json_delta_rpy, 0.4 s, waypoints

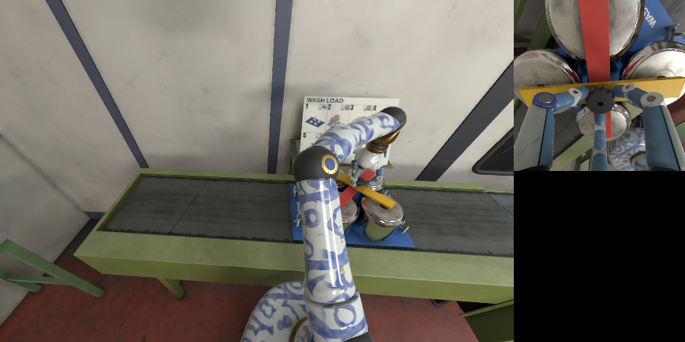R 542 -201 196, 0 0 -100, -98 -18 0, 40, tips 0 -27 146, 26 14 146, -23 14 146. Base. Camera 23 155 704, 73 4 -68, 6 -100 0

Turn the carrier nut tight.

{"arm": {"position": {"x": 0.1, "y": 0.0, "z": 0.8}, "rotation": {"roll": 0.0, "pitch": 0.0, "yaw": 25.5}, "grip": 0.30, "thumb": {"thumb_x": 0.0, "thumb_y": -2.0, "thumb_z": -1.0}, "index": {"index_x": 0.4, "index_y": 0.4, "index_z": -1.0}, "middle": {"middle_x": -2.0, "middle_y": 0.0, "middle_z": -1.0}}, "base": {"forward": 0.0, "left": 0.1, "turn_left": 0.0}}
